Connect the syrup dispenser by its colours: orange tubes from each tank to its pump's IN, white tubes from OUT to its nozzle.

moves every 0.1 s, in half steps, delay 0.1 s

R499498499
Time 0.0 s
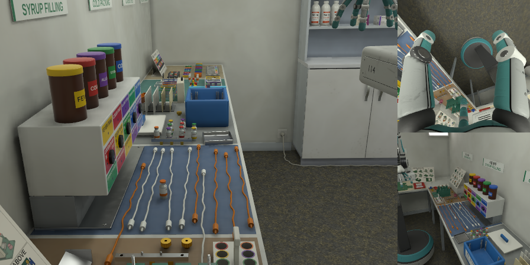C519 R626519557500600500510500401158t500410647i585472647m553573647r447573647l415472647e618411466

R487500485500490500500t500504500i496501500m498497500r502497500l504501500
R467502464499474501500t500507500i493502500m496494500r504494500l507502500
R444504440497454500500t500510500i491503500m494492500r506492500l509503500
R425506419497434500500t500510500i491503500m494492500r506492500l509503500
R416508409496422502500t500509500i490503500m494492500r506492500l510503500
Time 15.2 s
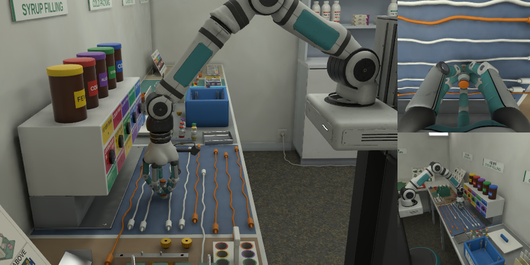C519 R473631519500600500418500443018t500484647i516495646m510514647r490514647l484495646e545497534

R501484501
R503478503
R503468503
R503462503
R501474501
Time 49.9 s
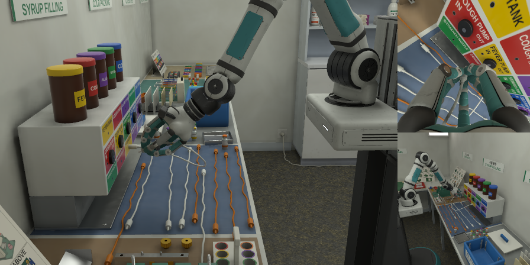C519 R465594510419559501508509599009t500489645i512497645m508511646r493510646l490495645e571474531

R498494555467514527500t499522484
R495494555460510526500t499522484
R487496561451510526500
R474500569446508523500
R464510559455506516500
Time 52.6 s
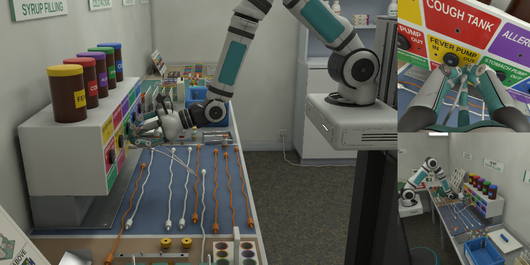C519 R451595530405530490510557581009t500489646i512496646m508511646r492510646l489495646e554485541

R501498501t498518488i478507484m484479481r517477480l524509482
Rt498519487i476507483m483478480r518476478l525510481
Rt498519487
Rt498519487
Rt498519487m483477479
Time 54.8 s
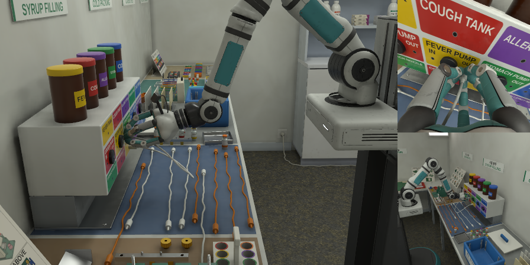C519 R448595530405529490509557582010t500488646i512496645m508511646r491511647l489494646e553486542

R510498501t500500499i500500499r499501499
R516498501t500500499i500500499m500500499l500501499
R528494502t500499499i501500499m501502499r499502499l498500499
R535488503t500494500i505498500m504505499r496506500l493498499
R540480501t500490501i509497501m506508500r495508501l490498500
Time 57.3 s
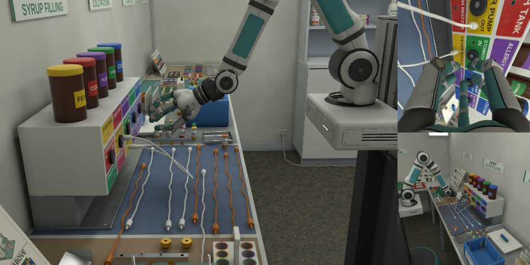C519 R467590555415553505465436568033t500475646i523493646m514520646r485520647l477492646e574470550

R504502555577460479500
R505502554574458476500
R503504552571454476500
R502502551567452475500
R502504554557456471500
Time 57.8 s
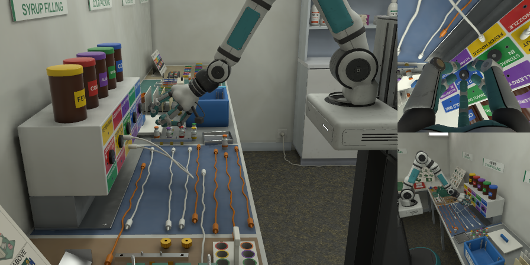C519 R468592568423563511436423503033t500475646i523493646m514520646r485520647l477492646e575470553

R501502558535468462500
R501504558518480457500
R500502547508484464500
R501502537505486472500
R501500531503484476500
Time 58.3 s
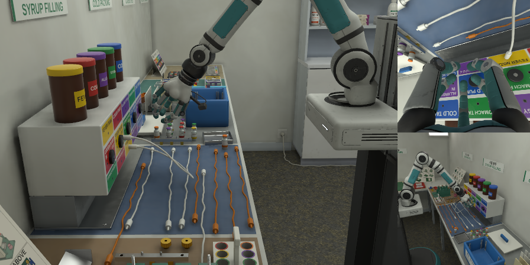C519 R468593582447584511419452467033t500475646i523493646m514520646r485520647l477492646e574471558

R501504534506482476500
R500508541515464478500
R499512551525444479500
R498516555527430479500
R495522558527424479500
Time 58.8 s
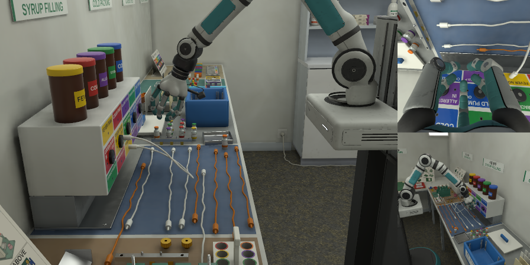C519 R468597594462592507433478430033t500475646i523493646m514520646r485520647l477492646e568476564

R491538560523430481500
R481562559515444484500
R476574546508464486500
R477566525502484491500
R485542508
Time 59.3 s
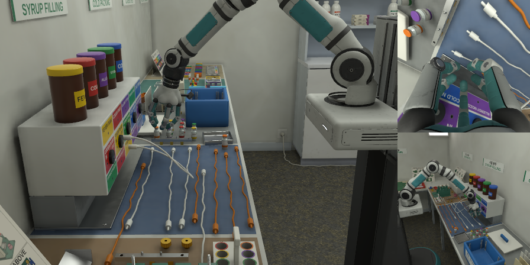C519 R463613607474597503468495406033t500475646i523493646m514520646r485520647l477492646e554490574

R496518499
R500502497501500501500
hold
hold
hold
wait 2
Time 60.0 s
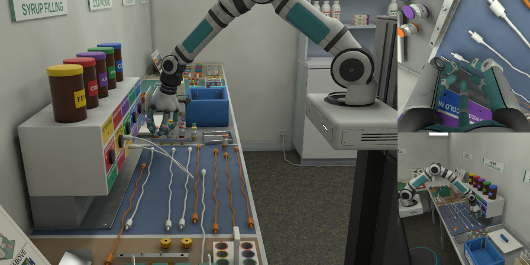C519 R462615606474596504468495406033t500475646i523493646m514520646r485520647l477492646e553491574

R492522509
R484546518
R481556521
R482552519
R485548513
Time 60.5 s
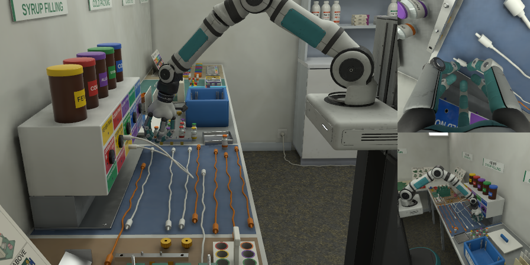C519 R458626611474596504468495406033t500475646i523493646m514520646r485520647l477492646e547501578

R488542508
R489532503
R493522502
R497512500
R500506500t500501500i499500500m500499500r502498499l500501500
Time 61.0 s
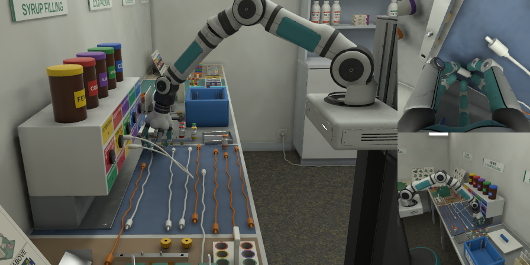C519 R455635612474596504468495406033t500475646i523493646m514520646r485520647l477492646e543507579

R501502499t500504500i496501500m498497500r504495499l504502500
Rr503496500
R501500496t500504500i496501500m498497500r503496500
Rt500504500i496501500m497496500r503496500l504501500
Rt500504501i497501501r503496500l504501501
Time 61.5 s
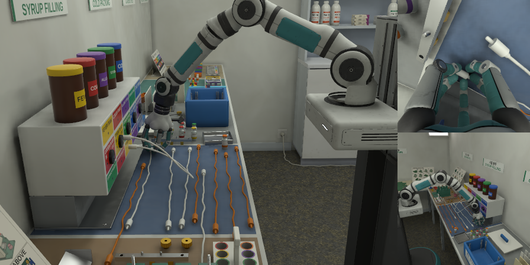C519 R455635611474596504468495406024t500480646i518494646m512516646r489515647l481494646e543508579

Rt500499500i497501501m497496500r500500499l504501500
Ri496502501m497496500l499500500
Ri495502500m496496500r500500499
R506500500i494502499m499500499
R521500501499504501500i494502499r500501500
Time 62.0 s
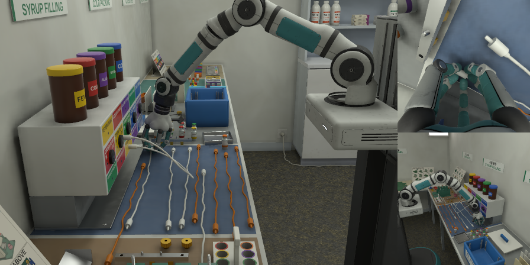C519 R455635611474596504468495406021t500479647i512496647m510513647r488515646l480494647e543508579

R541500500497508500500i494502499r500501500
R550498499497510500500i495502501
R547498500497510500500i502499502m502503500r500502500
R530500500t500497500i516495499m504506500r498505500l497498499
R511502500t500493500i521493498m506508501r495509500l492496499
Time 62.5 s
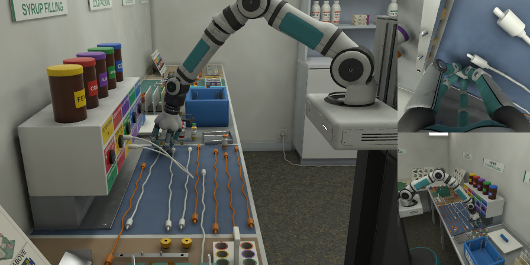C519 R465635611473596504461493408025t500478646i510497648m512516646r488517646l480494647e547502579

Rt500492500i519494498m506509500r494509500l491496499
R501502499t500494500i516494500m504506500r496505500l493498500
Ri513495501m503504500
Ri512496503l499500501
R503498500t500498501i511496504
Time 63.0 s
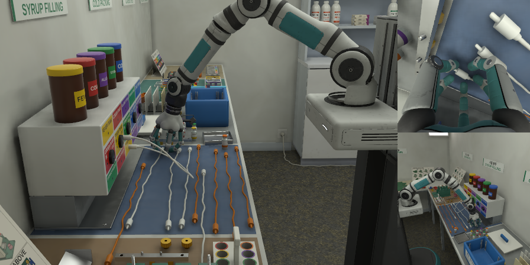C519 R465635611474596504461493408043t500471646i526491643m517524646r483524646l471491646e547502579

R503496500t500499500i511497504
R503494500i510497504
R501488499500498497500i509497504
R499474499501490493500i507498503
R497462500502478486500t500501500i503499501m499499500r500499500l502501500
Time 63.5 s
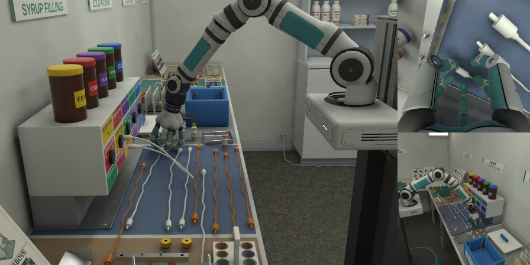C519 R465632611476597503464494407044t500470646i537488648m518524646r482524646l471491647e547501579

R496462502504474481500t500505500i493502499m498497500r502497500l505502500
R496468502504474481500i489504498
R497472500504472481500t500504500i490503499m497497500r503497500
R499474501504472481500t500502500r502497500
R499476501504474481500i495502500m499498500
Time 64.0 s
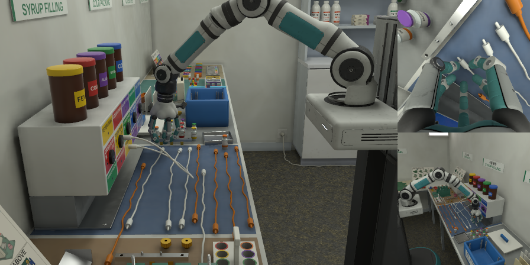C519 R465624611493600502488501401035t500475646i527491647m515521646r485521646l476493647e546502578

R499478499504476484500t500503499i496501498m498497499r502497499l505501498
R499486499502484491500t500501500i498500500m500499500r500500501l501500500
Ri499500500
Rt500499501r500501501
R503498500500500500500
Rl499500500
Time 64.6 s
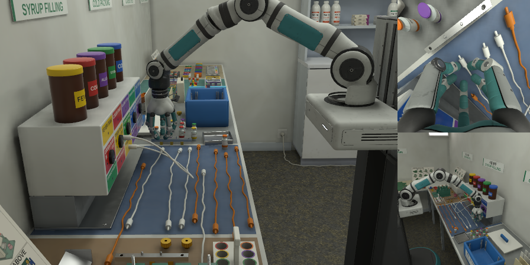C519 R464622611500600503500503400033t500476647i524492647m514519646r486520647l477493647e544504577

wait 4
R501500499
hold
hold
hold
R500520500500512500500
R499542501500522500500
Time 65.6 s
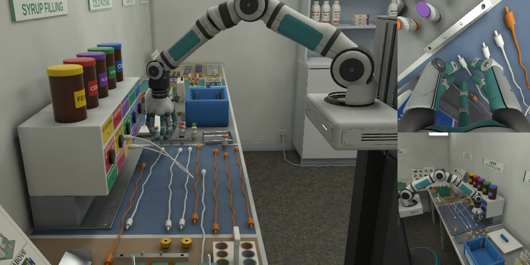C519 R464622611500600503499503400033t500476647i524492647m514519646r486520647l477493647e544505577

R499550501500518500500
R499542501500510500500
R501532501
R503522500
R503512500501500501500
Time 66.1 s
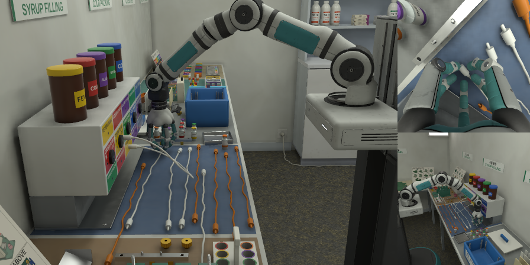C519 R464634611501600503488503401033t500476647i524492647m514519646r486520647l477493647e540512579

R500506500t500502500i499501500m499500501r501497500l502500500
R501502499t500506500i496502500m498497501r503495500l505501500
R503500497i495502500m497496500
Rt500506500i495501500m497495500r504495500l505502500
R503500497t500502499i495501500m499499499r501499499l505502500
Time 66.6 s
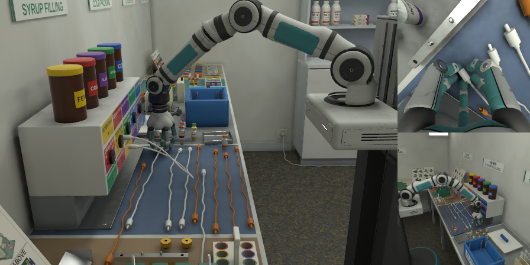C519 R464635611501600504488504401026t500479648i520494647m513518647r488517648l481493647e540512578

R501500499i495501500l505502500
Ri495502500l505502500
Ri495502500l505502500
Ri495502500l506502500
Rl501500499
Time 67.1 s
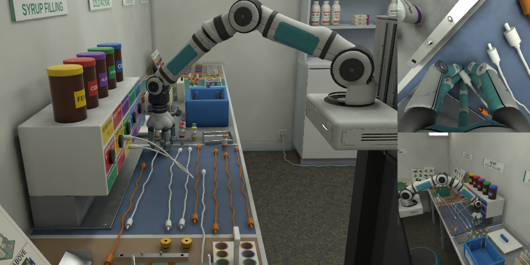C519 R463636611501600504488504401024t500481646i514495647m513517647r488516647l486496647e540513578

R506498503t500503499i494502497m497495498r504495498l506502496
R512498508500502500500t500507497i489503493m493491495r507491495l511503493
R516498512t500509495i486504490m491488492r509488492l515504490
R515498514500504500500t500504497i491502494m495494496r505494496l511502494
R510498510t500501499i496501498m499499499r502498499l505501498
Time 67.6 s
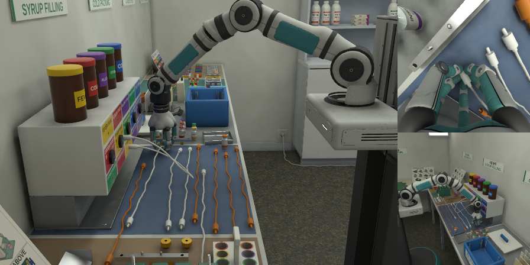C519 R466635613501600504487504401016t500484645i512497646m510513645r490512645l488498646e541511580

Rt500499501i500499501m501502501r499502501l499499501
R503500500t500499501i501499501m501502501
Rt500499500m501502501r499502500l499499500
R503502500t500498500i501499500m501502500l499499500
Rt500497500i501499500m501502500r499502500l498499500
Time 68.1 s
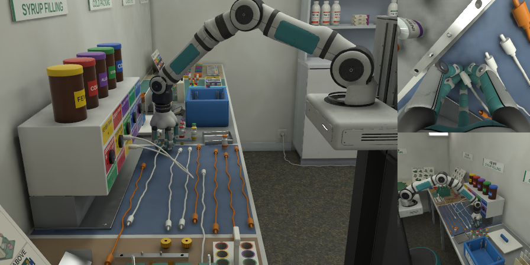C519 R467636614501600504485504401021t500482646i514496647m512516646r489515646l486497647e541512580

R503498500t500494500i506498499m503505500r497504500l494498499
R501494499t500489500i513495499m505508500r495507500l487495499
R500490500t500488501i514495500m506509501r494509501l487495500
R501486499t500492501
R503470500t500498501i505498501m502503501r498503501
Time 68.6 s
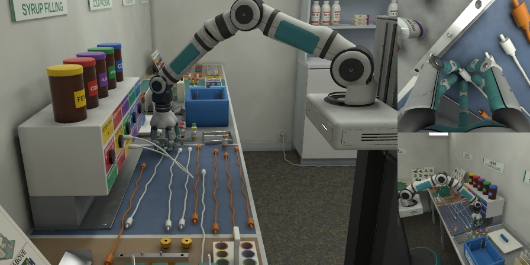C519 R466635614501600504485504401043t500470646i526492646m518524646r483522646l474492646e542511580

R503448500i499500500r501500500l500499500
R501438501t500504500i495501500m497497500r503496500l505501500
R503446500t500506500m497496500
R503466500m497495500
R500486500t500502499i497501499m498498499r502497499l502501499
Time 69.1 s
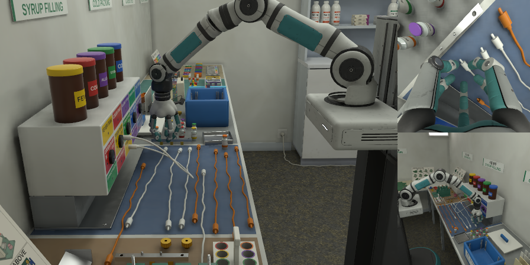C519 R467622614501600504485504401038t500473647i525492647m517523647r485521647l476492647e545503578

Rt500504498i493502497m495494497r505493497l507502497
R501498499t500501500i499500500m499498500r500499500l501500500
Rt500500501i501500501l499500501
R503498500
hold
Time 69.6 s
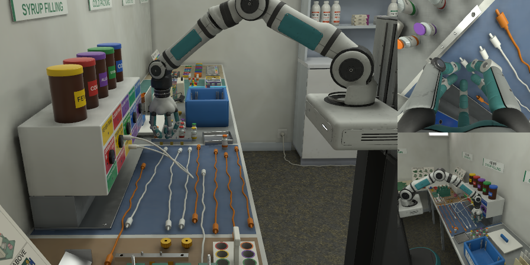C519 R467622614501600504486504401032t500476647i522493647m515520647r486519647l478493646e545503578

hold
R501502499499498501500
R503522494499496507500
R507544490502494513500
R505552491500496511500
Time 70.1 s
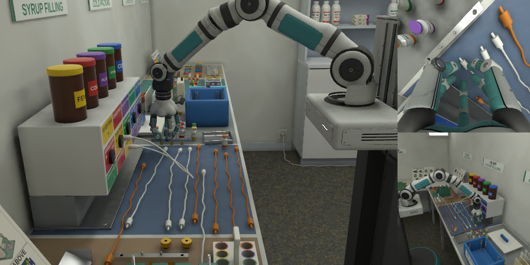C519 R467627613496600504488503401033t500475647i523493647m515520647r486519647l477493647e545504578

R501546496500498506500
R500534500
R500522500
R503512500
R503506500t500502500i498501500m498499500r501499500l502500500
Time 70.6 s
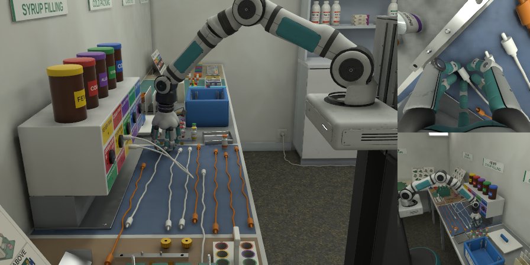C519 R467636613494600504489503401033t500475647i523493647m515520647r486519647l477493647e543508579

R503504500t500502499i497501499m498498499r502498499l503501499
R501504501t500503499i495501498m497497498r503496498l504501498
Rt500503499i496501498m498497498l504501498
R501500501503500500500
R503496497515500498500
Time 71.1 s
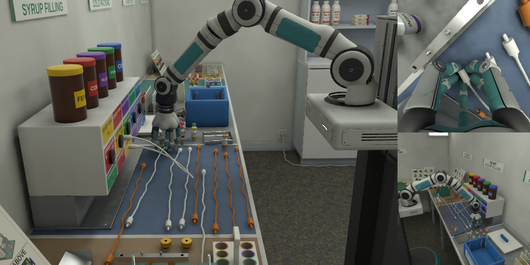C519 R467636613494600505489504401026t500479646i518494645m512517645r488516645l481494645e543508579

R503492494530502497500m499499500
R502488491538502497500
R500486492538502497500m499499500
R501490490539504496500r501499500
R502492491539504496500
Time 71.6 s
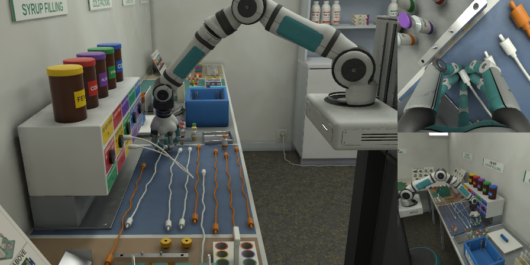C519 R467634612498593536488536407025t500479646i518494645m512516645r488516645l482494645e540506569

R500494492539502496500
R500494492539502496500i499500500
R500494492540504498500
R501494493540504498500
R501496493539502496500t500501500m499499500
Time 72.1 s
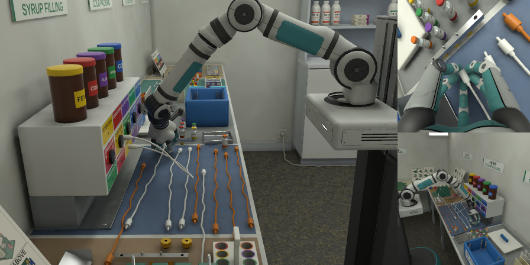C519 R467632611502574567487567427024t500479646i517494645m512516645r488515645l482494645e535512559

R501498490539502496500
R501498490539502496500
R501498493537502496500r501499500l501501500
R501498496523502499500t500501500
hold
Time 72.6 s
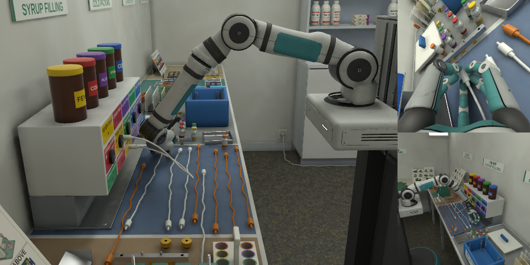C519 R466631609506549587489587452022t500480646i517494645m511515645r489515645l483495645e530524552

Rt500501501i501500502m500500501r500500501l499499502
Rt500503501i499501502m499498501r502498501l501500502
Rt500504500i498501501l502500501
Rt500505500i496501500m498497500r503497500l504501500
Rt500505500i495502500m497497500r503496500l505502500
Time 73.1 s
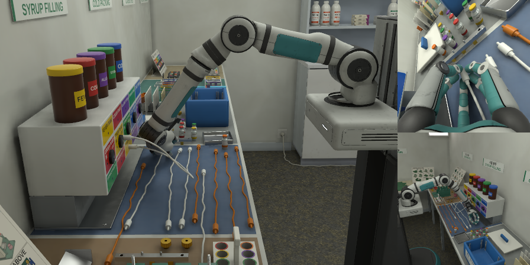C519 R466631609506549587489587452017t500484646i516495647m511514647r490513647l484495646e530524552

R501496501t500505500i495501500m500501500r501500500
Rt500499500i495502500m500501500l505502500
R503496500i500500499l505502500
R503496500t500502499i496501498m498498499r503497498l503501499
R501492501t500511495i486504492m492489493r509487492l512504492
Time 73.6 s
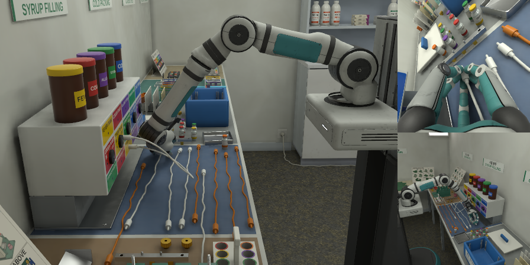C519 R466631609506549587489587452017t500486647i514496647m511514647r490514647l488497648e530523552

R503488503t500520489i474508482m484479484r516478483l524507482
R507482501t500525482i465511470m479472473r521471471l533510470
R513476501t500523483r521472472
R517470499l532510472
R516470501t500522484m480474475r521473473
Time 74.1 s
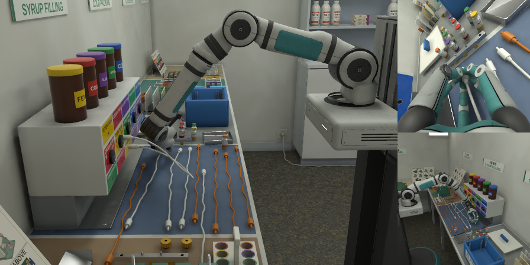C519 R468626609506549587488587452009t500491645i511496646m509511645r492511646l490497646e532518552

hold
R503494503
hold
hold
hold
R503488500486488492500
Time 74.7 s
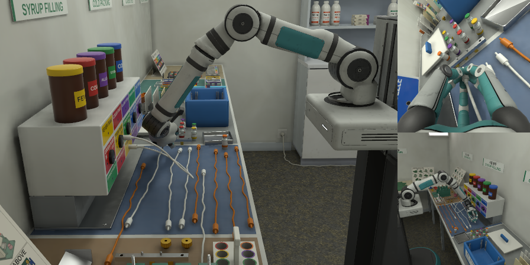C519 R469623609506549587489587452009t500491645i511496646m509511645r492511646l490497646e533516552

R504478501470474483500
R504468504460462479500
R504466504454452479500
R504466504454444485500
R506468505461442492500
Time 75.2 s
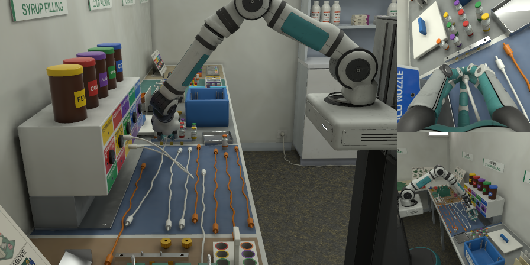C519 R469618609490574567521567429009t500491645i511496646m509511645r492511646l490497646e546494559

R506470503467440497500
R506472503472442507500
R506472503477446516500
R504470504477460531500
R504470501471476544500
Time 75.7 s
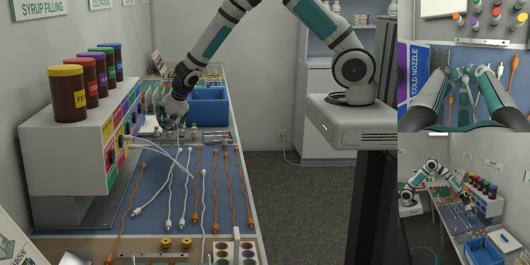C519 R469610608459585532555551434009t500491645i511496646m509511645r492511646l490497646e562481567

R501478499474476546500i467512471m479475475l531509473
R494486500485468549500
R486496501503462547500
R479506499519458545500
R474512498532460545500
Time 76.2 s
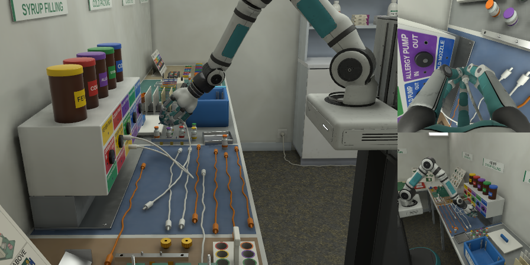C519 R466606607422562505550566444009t500491645i511496646m509512645r492511646l490497646e564483578

R473514500543464548500
R469514501546470548500
R466514501533480536500
R469512498518490519500
R483504498507496510500
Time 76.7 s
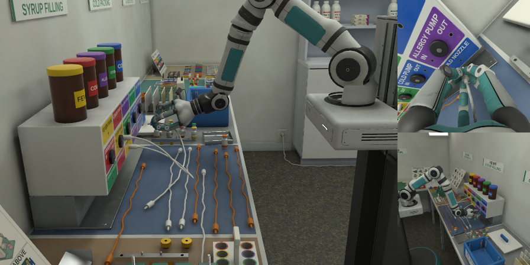C519 R457609608405530497530594482009t500491645i511496646m509512645r492511646l490497646e553499587

R496500499
Rr522474473l531510474
R501498499
hold
hold
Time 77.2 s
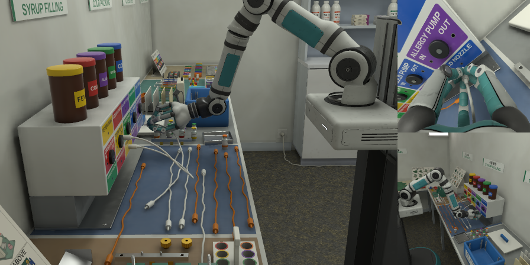C519 R455610608404528497528595484009t500491645i511496646m509512645r492511646l490497646e552500587

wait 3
R499496499
R493496499
R490496499
R492498500
R492498500
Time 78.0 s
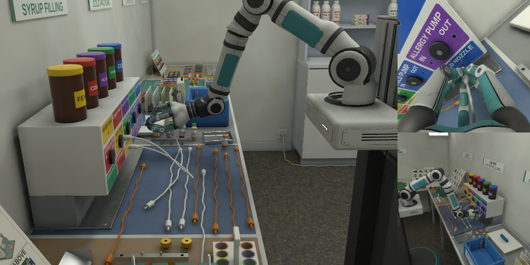C519 R454609607404528497528595484009t500491645i511496646m509512645r492511646l490497646e552500587

R492498500
R492498500
R492498500
R490498499
R487498499
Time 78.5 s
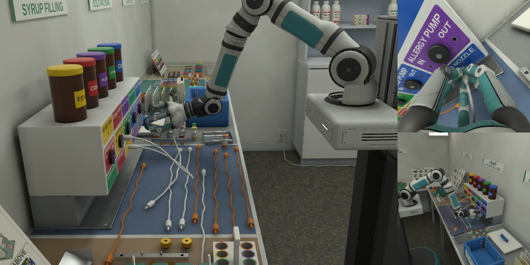C519 R451609608404528497528595484009t500491645i511496646m509512645r492511646l490497646e551501586

hold
R503498500
hold
R504500498t499521484i467513470m479475474r523474472l530509474
hold
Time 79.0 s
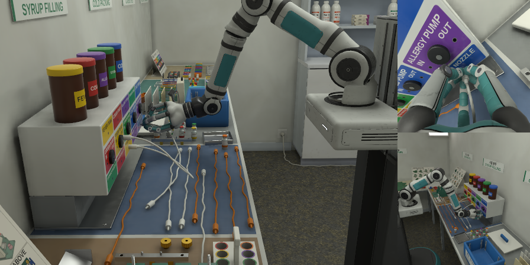C519 R451609608404528497528595484009t500491645i511496646m509512645r492511646l490497646e551501586

hold
hold
R496498499
R490498499
R483498498
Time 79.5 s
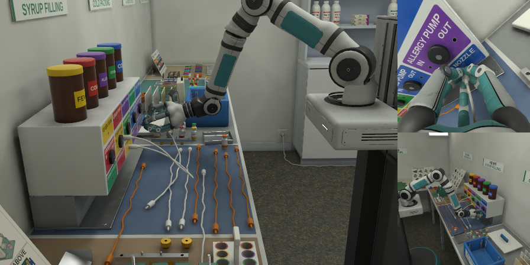C519 R451609608404528497528595484009t500491645i511497646m509512645r492511646l490498645e551501586

R476498500
R473498500t499521485i467512471m479475475l529509476
R469498498500500500500t500521485i467510472m480473475r520472473l531509473
R469498498
R470498500
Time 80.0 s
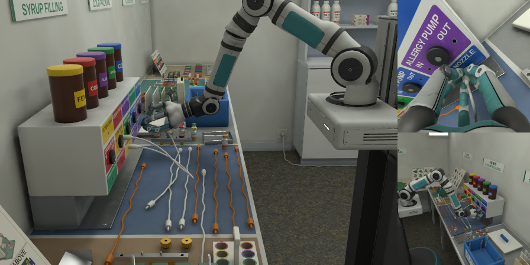C519 R449609608404528497528595484009t500492644i511497645m509512645r492511646l490498645e550502586

hold
hold
R490500499500500500500t500515490i476507483m485480484r516479483l523506483
R501498499t500505497i492502496m495493496r505493496l507502496
R506498500t500499500i500501500m499500500r500501500l500501500
R507498498500500500500i500500499m500501500l500500499
